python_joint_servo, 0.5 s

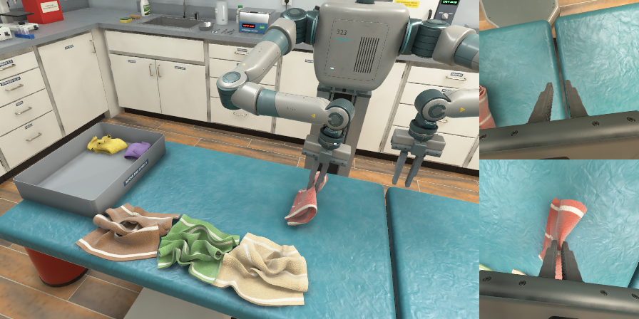R joints 71 18 -83 100 71 -100 80, 560 -44 108, 0 -11 -99, 0 99 -11, 10. L joints 86 48 -101 128 79 -80 81, 467 216 133, 0 0 -100, 0 100 0, 26. Torso joints 697. Base. Camera 1366 -37 724, -79 -25 -56, -32 95 3
right.servo_j([1.246, 0.319, -1.448, 1.746, 1.244, -1.748, 1.397])
right.gripper.move(0.010)
left.servo_j([1.505, 0.839, -1.769, 2.232, 1.381, -1.404, 1.408])
left.gripper.move(0.026)
torso.move(0.697)
base.move(0.000, 0.000, 0.000)

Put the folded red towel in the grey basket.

right.servo_j([1.371, 0.465, -1.409, 1.846, 1.402, -1.737, 1.357])
right.gripper.move(0.007)
